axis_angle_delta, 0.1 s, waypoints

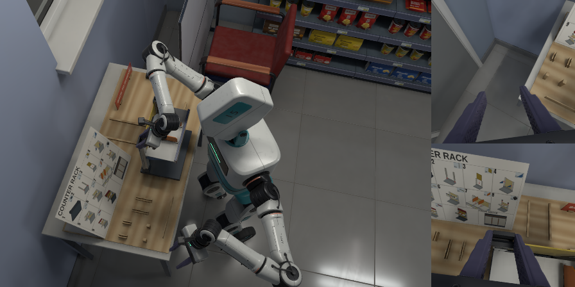R 406 -184 349, 42 -29 -86, -57 -82 0, 37. L 440 304 289, 50 1 -86, 1 -100 0, 60. Base. Camera 490 534 1792, -23 -37 -90, -91 40 7

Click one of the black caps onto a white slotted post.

right position: -0.1 -0.1 -1.5; gripper: 2.7
left position: -0.1 0.1 0.0; rotation: -0.17 -0.83 0.53 0.7
base: 0.0 0.0 0.0
